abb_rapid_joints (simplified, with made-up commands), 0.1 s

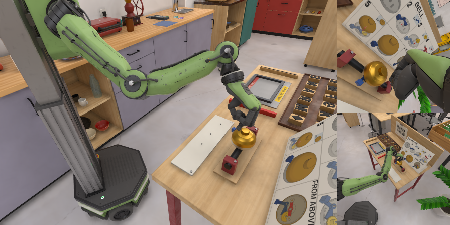R joints 35 48 70 -96 34, 477 -632 1003, -32 -14 -94, 40 -91 0, 0, tips 21 44 81, 17 47 124, 6 43 74, -10 40 66. Torso joints 738. Base. Camera 123 -965 1416, 28 74 -61, 92 -39 -5
MoveAbsJ [35.4,47.7,69.7,-95.9,33.6], v10, fine, tool0;
g_MoveTo 0.0;
Set_thumb [20.6,43.9,80.6];
Set_index [17.4,46.6,124.1];
Set_middle [5.8,43.3,74.0];
Set_ring [-10.1,40.2,66.3];
Set_torso [737.8];
Set_base [0.0,0.0,0.0];

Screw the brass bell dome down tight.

MoveAbsJ [36.3,47.1,69.0,-92.2,27.2], v150, fine, tool0;
Set_thumb [20.6,44.1,80.7];
Set_index [16.9,48.3,125.0];
Set_middle [5.7,43.3,73.9];
Set_ring [-10.0,40.0,66.7];
